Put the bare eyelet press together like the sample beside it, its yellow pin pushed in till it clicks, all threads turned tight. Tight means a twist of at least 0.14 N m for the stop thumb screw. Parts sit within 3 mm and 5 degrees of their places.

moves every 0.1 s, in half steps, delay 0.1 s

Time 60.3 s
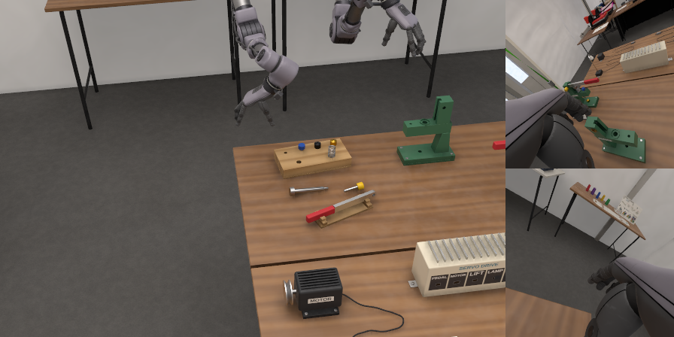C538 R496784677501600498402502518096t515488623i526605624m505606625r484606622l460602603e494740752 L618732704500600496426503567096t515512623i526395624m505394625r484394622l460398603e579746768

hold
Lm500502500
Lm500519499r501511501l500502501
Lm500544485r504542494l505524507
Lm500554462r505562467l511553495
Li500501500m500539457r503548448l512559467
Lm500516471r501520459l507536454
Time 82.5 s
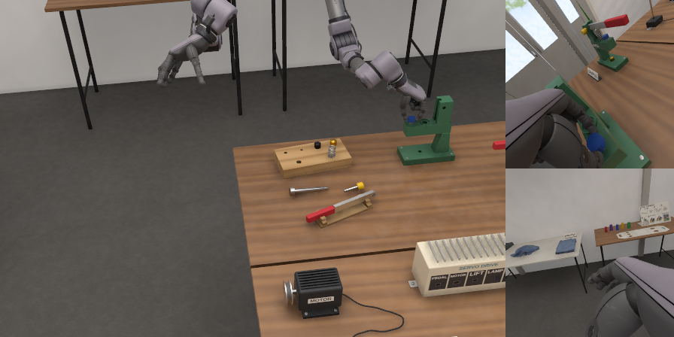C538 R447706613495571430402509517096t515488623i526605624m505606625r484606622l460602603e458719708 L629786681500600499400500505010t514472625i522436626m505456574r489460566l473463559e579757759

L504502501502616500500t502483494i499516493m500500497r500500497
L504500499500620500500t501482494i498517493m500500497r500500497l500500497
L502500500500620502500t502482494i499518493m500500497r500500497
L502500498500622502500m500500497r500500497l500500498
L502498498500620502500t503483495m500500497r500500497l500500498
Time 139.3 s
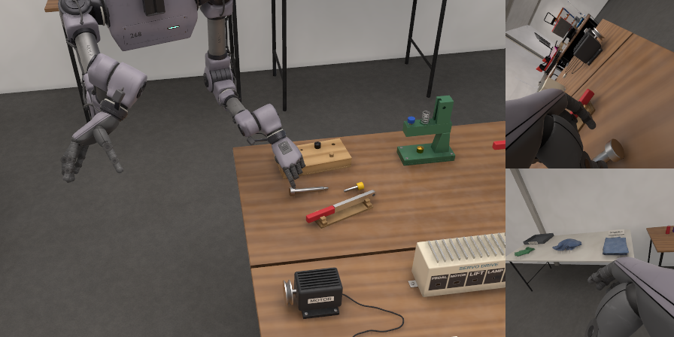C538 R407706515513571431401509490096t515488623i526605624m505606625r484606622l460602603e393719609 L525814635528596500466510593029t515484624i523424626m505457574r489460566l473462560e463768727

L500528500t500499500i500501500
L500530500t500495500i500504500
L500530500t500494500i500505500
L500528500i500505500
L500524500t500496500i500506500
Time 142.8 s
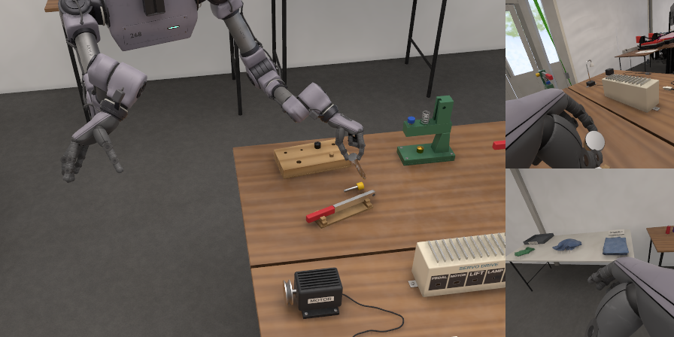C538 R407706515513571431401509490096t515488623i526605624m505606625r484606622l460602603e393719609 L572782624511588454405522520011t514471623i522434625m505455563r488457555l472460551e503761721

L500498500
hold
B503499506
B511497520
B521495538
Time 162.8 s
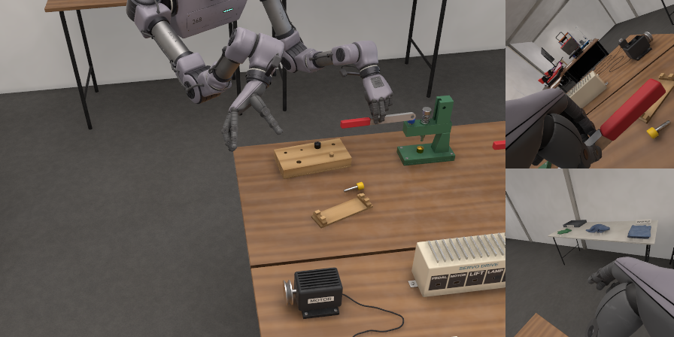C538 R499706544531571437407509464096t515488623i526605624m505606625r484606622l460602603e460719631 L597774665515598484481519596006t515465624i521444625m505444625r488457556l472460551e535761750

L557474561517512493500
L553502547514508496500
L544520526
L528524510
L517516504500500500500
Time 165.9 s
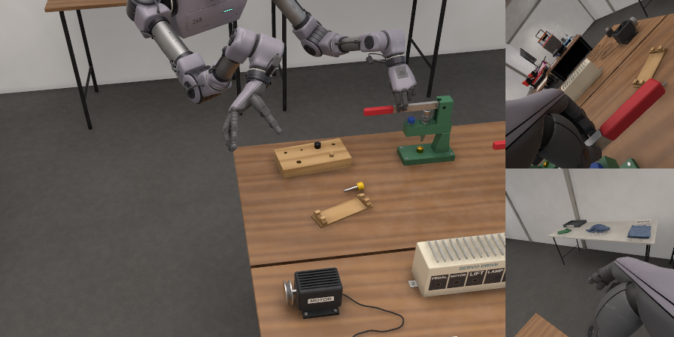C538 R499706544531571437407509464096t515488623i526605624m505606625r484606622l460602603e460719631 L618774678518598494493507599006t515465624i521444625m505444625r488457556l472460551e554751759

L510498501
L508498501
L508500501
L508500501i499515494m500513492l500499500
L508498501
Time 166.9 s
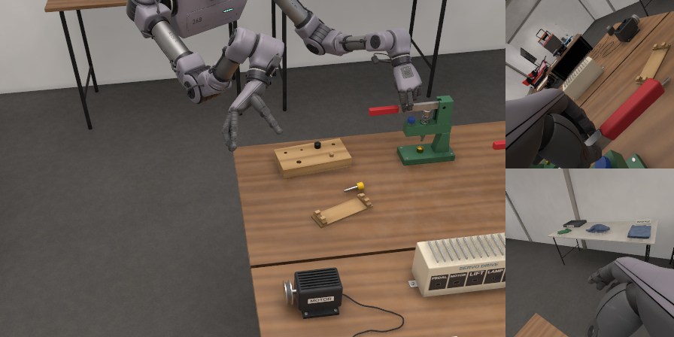C538 R499706544531571437407509464096t515488623i526605624m505606625r484606622l460602603e460719631 L622774679517598494493507599006t516465624i521443626m505444625r488457556l472459551e557749758

L506498499
L504498499
hold
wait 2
L502500502t501486495i499508497m500507497
Lt501500500i500501500m500501500
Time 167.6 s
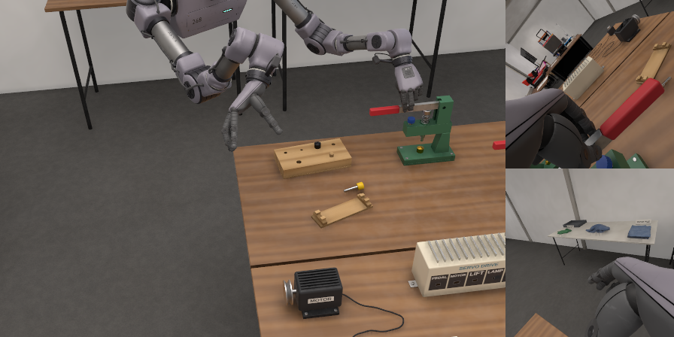C538 R498706544531571437407509464096t515488623i526605624m505606625r484606622l460602603e460719631 L623774679517598494493507599006t516465624i521443626m505444625r488457556l472459551e557749758

Lt500501500i500499500m500499500
L500498500502502500500
Lt499500499i500499499m500499499
L500498500500500500500i500499500
L500490500t500504500i500495500m500495500
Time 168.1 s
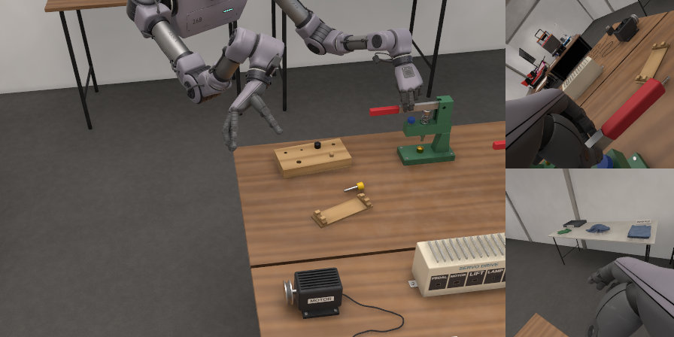C538 R499706544531571437407509464096t515488623i526605624m505606625r484606622l460602603e460719631 L623774679518598495494507600010t516467624i521442626m505442625r488457556l472459551e557749757

L500478500t500508500i501491500m500492500r500502505l500502504
L500466500i501491500m500491501r500501505l500501504
L500460502r500501505l500501505
L500458500t499501501i500498500r500501505l500501504
L500458500m500499500r500501505l500501504
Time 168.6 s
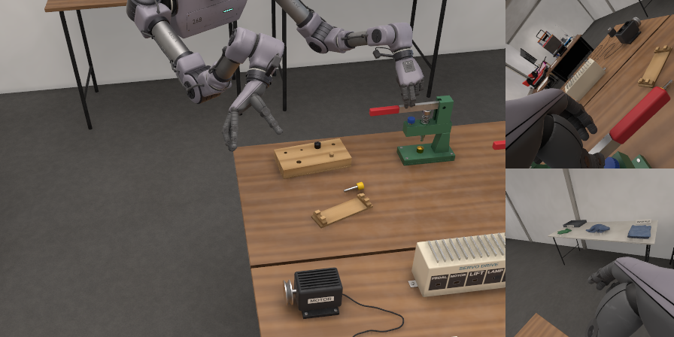C538 R499706544531571437407509464096t515488623i526605624m505606625r484606622l460602603e460719631 L623767679518598494493507600028t516475624i522431626m505432625r488459561l473461555e559747758

L500464500l500501502
L500472500l500501501
L500484500
L500494500
hold
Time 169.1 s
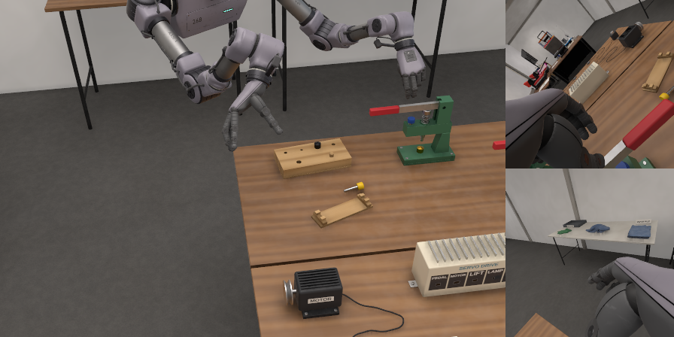C538 R499706544531571437407509464096t515488623i526605624m505606625r484606622l460602603e460719631 L623759679518598494493507600028t515475625i522431626m505432626r489460566l473463559e562745757

hold
Lt500501500i500498500m500501499
Lt500509501i501490502m500509494
Lt500522501i502477502m500519478
Lt500531499i503470499m500523461
Lt500527497i502476497m500513461
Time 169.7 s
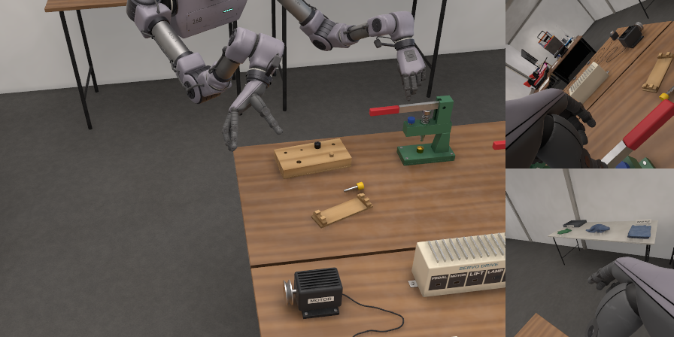C538 R499706544531571437407509464096t515488623i526605624m505606625r484606622l460602603e460719631 L623759679518598494493507600044t515490626i524413628m505448609r489460566l473463559e562745757

Lm500504475
hold
Lm500500496
hold
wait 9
L484504498498506500500t501496501i500501500
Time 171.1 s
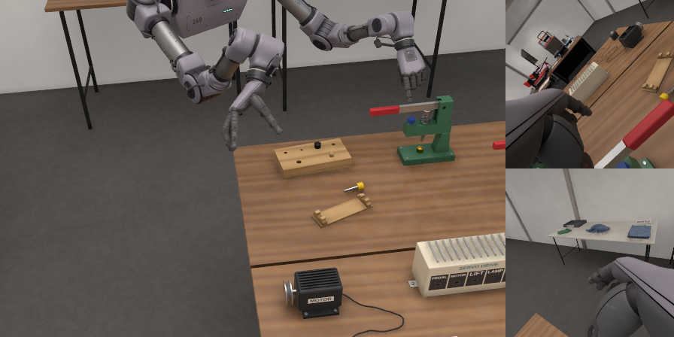C538 R499706544531571437407509464096t515488623i526605624m505606625r484606622l460602603e460719631 L623759679517598494493507600070t515512623i526396625m505456574r489460566l473463559e562745757

L463512495498516500500t500491502i499505501
L435528495496526501500t500488501i499507500
L415540496494534501500t500488500i499507499
L399548500492540501500t500489500i499506499
L393548501490542503500t500490500i499506499
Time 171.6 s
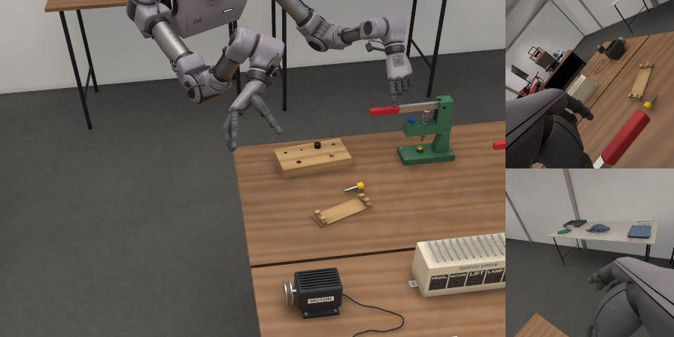C538 R499706544531571437407509464096t515488623i526605624m505606625r484606622l460602603e460719631 L610764678516598489510510599052t515499624i525406626m505456574r489460566l473463559e557749763

L392544505488540504500t500490500i499508500
L388542510488538504500t500489500i499510500
L389536514487536506500t500491500i499510500
L387534518487536506500t500499500i499510500
L386530524485538506500t500500499i500505500
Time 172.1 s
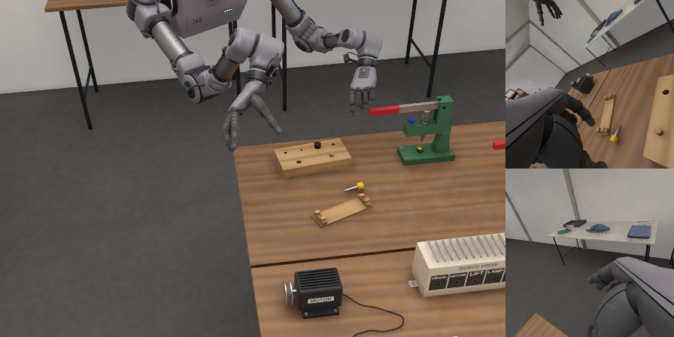C538 R499706544531571437407509464096t515488623i526605624m505606625r484606622l460602603e460719631 L581775679508596475544520588030t515483625i524420626m505456574r489460566l473463559e546755775

L385528529485538506500t500499500i500504500
L388526534485536506500
L392522536485534506500t500498500i499505499
L406518536486530504500t501488498i499513497m500500497r500500498l500499498
L420514534488526504500t500499500i500499500m500501500r500501500l500500501
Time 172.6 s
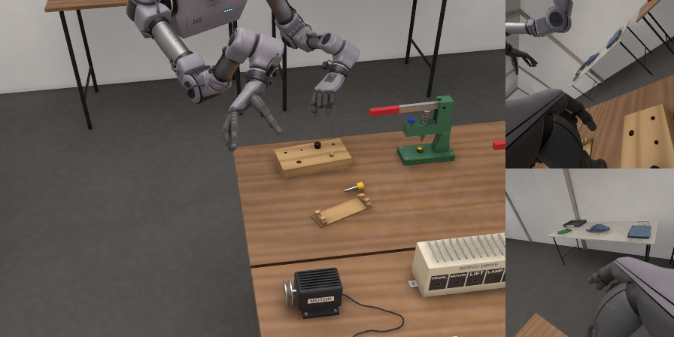C538 R499706544531571437407509464096t515488623i526605624m505606625r484606622l460602603e460719631 L551782686493592461568532566025t515482624i523427626m505456574r489460566l473463559e534757789

L441510527490520503500m500500501r500500501l500500501
L460508520492514501500r500500501
L479504511496508501500
hold
hold
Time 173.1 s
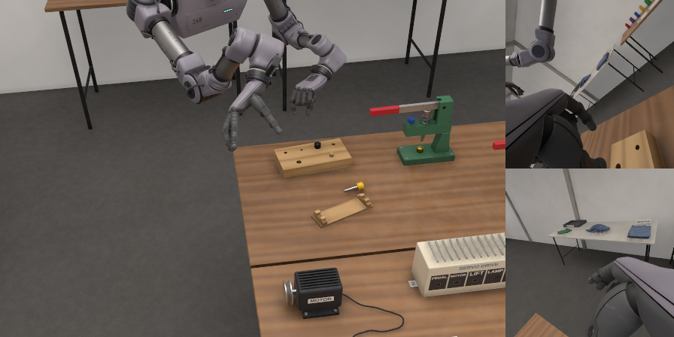C538 R499706544531571437407509464096t515488623i526605624m505606625r484606622l460602603e460719631 L536785693486589456577538551024t515480624i523427625m505456574r489460566l473462560e528757796

hold
hold
R500490500e500490500 L500490500e500490498
R500474500e500474500 L500474500e500474498
R500458500e500458500 L502458500e502460500
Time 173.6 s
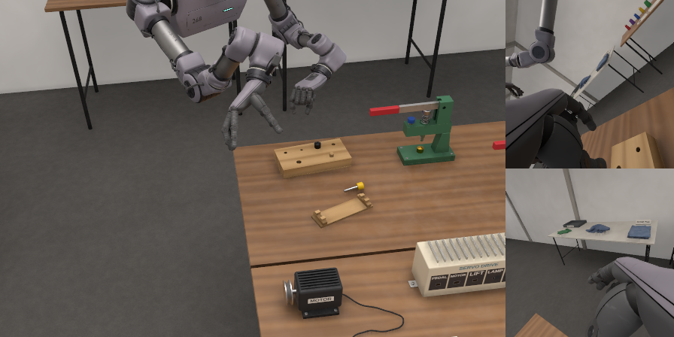C538 R499704544531571437407509464096t515488623i526605624m505606625r484606622l460602603e460718631 L536783693485589456577538551024t515481624i523427625m505456575r489460566l473462560e528756795

R500450500e502452498 L500450500e504454501
R500450500e502452498 L500450500e504456501
R500456500e500456500 L500456500e502458500
R500470500e498466502 L500472500e493464497
L500488500e493480497
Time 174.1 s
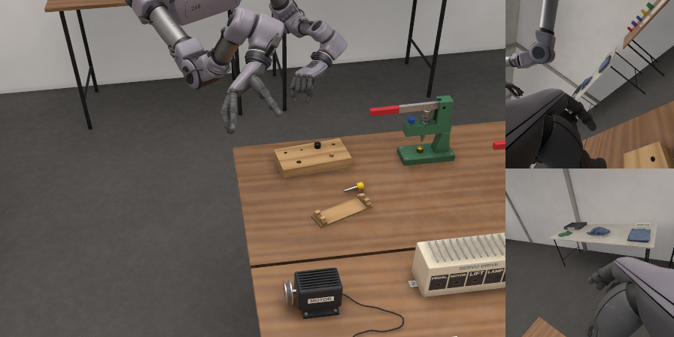C538 R499692544531571437407509464096t515488623i526605624m505606625r484606622l460602603e460707631 L536771692485589456577538551024t515481624i523427625m505456575r489460566l473462560e529745796

hold
hold
hold
hold
hold
B501503496
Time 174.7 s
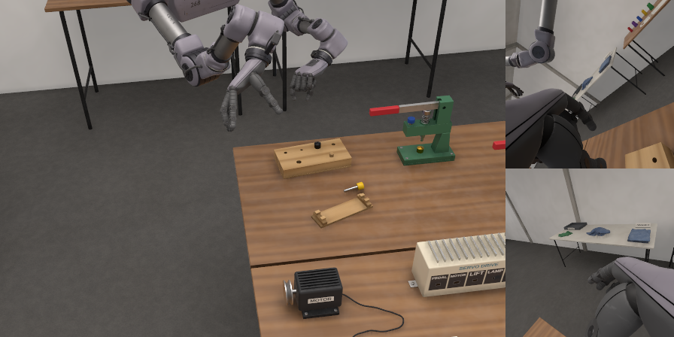C538 R499691544531571437407509464096t515488623i526605624m505606625r484606622l460602603e460705631 L536770692485589456577538551024t515481624i523427625m505456575r489460566l473462560e528742795

B503508488
B506514479
B508521472
B510527464
B512531457
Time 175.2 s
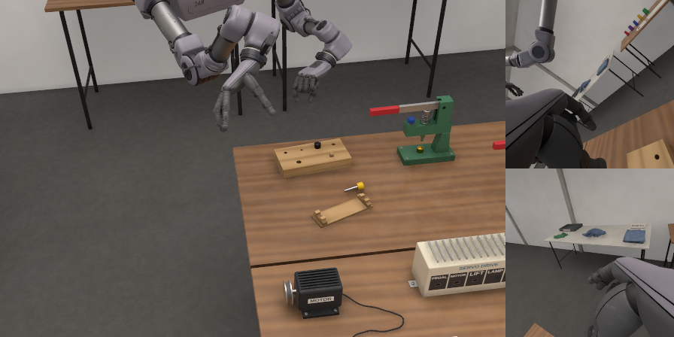C538 R494691544528571435405509469096t515488623i526605624m505606625r484606622l460602603e460705632 L539770689483589457580538547024t515481624i523427625m505456575r489460566l473462560e537742793

B514536450
B516540445
B518545438
B520548432
B522551428
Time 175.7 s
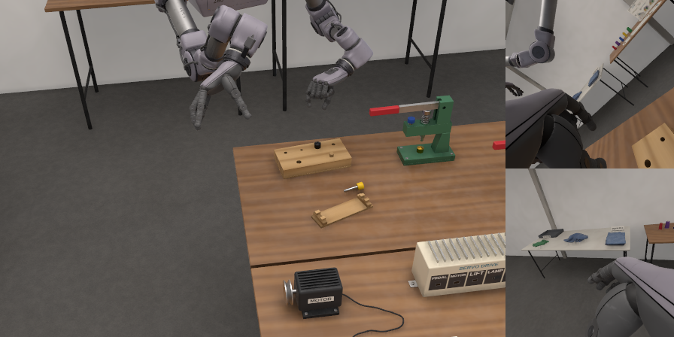C538 R478691544515571431401509488096t515488623i526605624m505606625r484606622l460602603e461705637 L550770678475589461587538531024t515481624i523427625m505456575r489460566l473462560e567742780

B523554425
B524557421
B525558418
B525558417
B526559416
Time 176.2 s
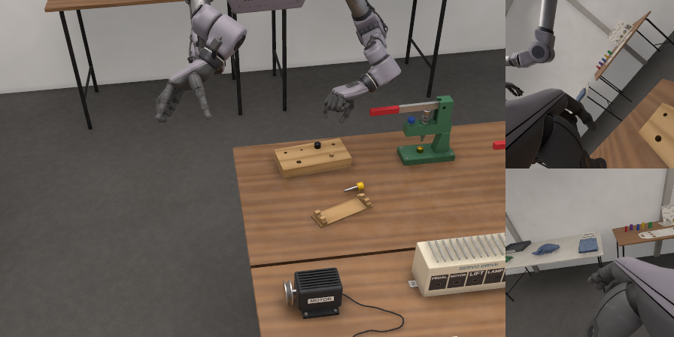C538 R454691550495571430402509516096t515488623i526605624m505606625r484606622l460602603e464705644 L562770658465589470592538505024t515481624i523427625m505456575r489460566l473462560e606742751

B526560415
B526560416
B525559418
B525558418
B524556422
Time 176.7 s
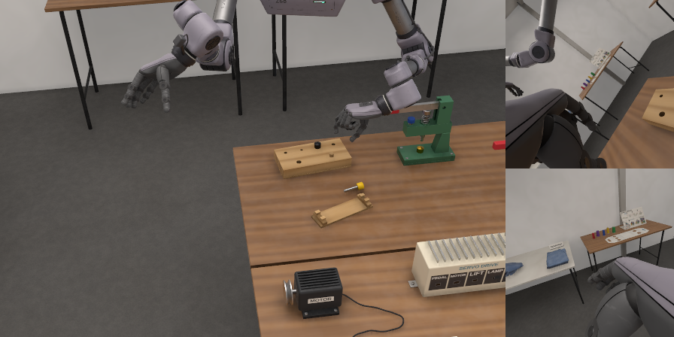C538 R431691564474571435412509546096t515488623i526605624m505606625r484606622l460602603e470705650 L566770634457589482589538476024t515481624i523427625m505456575r489460566l473462560e638742708

B523553425
B521550430
B519546435
B517542441
B515538447
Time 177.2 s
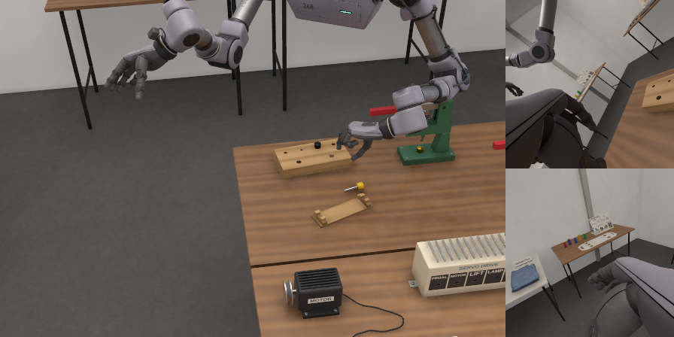C538 R415691581457571444427509568096t515488623i526605624m505606625r484606622l460602603e476705653 L565770611454589494580538453024t515481624i523427625m505456575r489460566l473462560e653742664

B513534454
B511529460
B509523468
B507518475
B504512484
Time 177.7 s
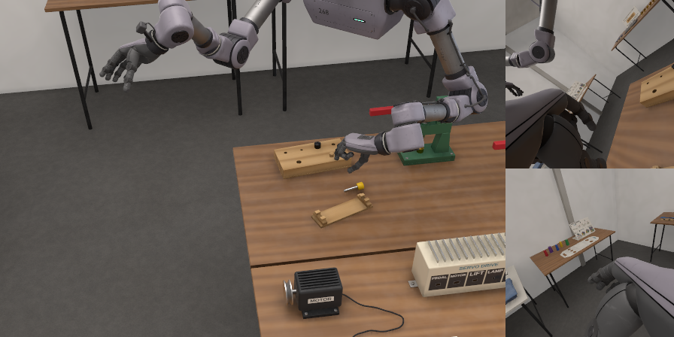C538 R408691593448571452439509579096t515488623i526605624m505606625r484606622l460602603e480705655 L561770599454589502571538441024t515481624i523427625m505456575r489460566l473462560e657742636

B502506492
hold
hold
hold
hold
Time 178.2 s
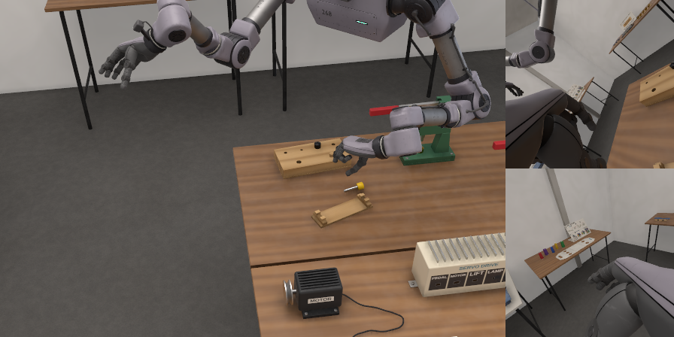C538 R407691595447571454442509581096t515488623i526605624m505606625r484606622l460602603e481705655 L560770596454589503569538438024t515481624i523427625m505456575r489460566l473462560e657742631

L506514511498504500500
L512530527496506499500
L523548545492510497500
L531564558490514497500
L538576569488518498500
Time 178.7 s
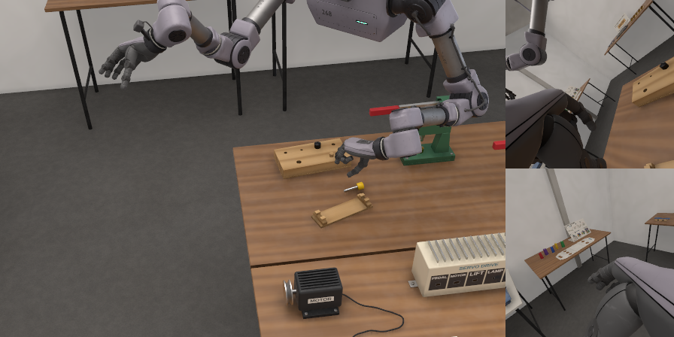C538 R407691595447571454442509581096t515488623i526605624m505606625r484606622l460602603e481705655 L562776601454589502567536434024t515481624i523427625m505456575r489460566l473462560e657743637

L541580573487520496500
L543582577485520496500
L544578579487520496500
L544574579487520496500
L543572575487520494500
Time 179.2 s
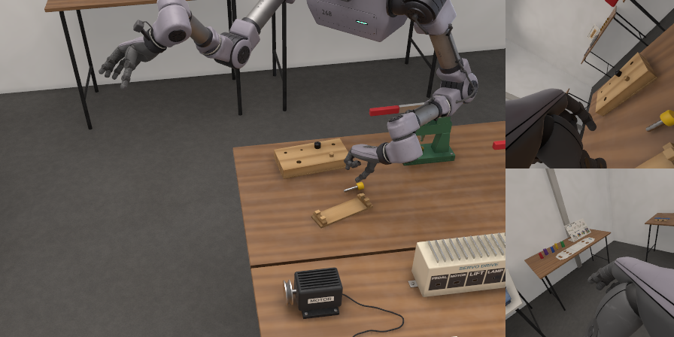C538 R407691595447571454442509581096t515488623i526605624m505606625r484606622l460602603e481705655 L573797621457590499555526420024t515481624i523427625m505456575r489460566l473462560e656744660

L538564567489518495500
L530550556491514495500
L522536539493510497500
L514524528495508497500
L508510511
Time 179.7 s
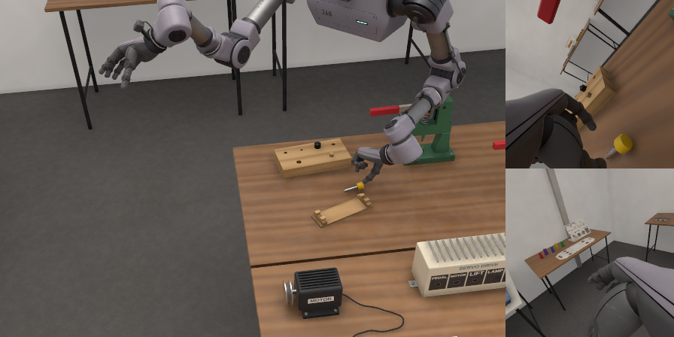C538 R407691595447571454442509581096t515488623i526605624m505606625r484606622l460602603e481705655 L582812637459591497543516411024t515481624i523427625m505456575r489460566l473462560e651741677

L503504504
hold
hold
L500508500
L498516500
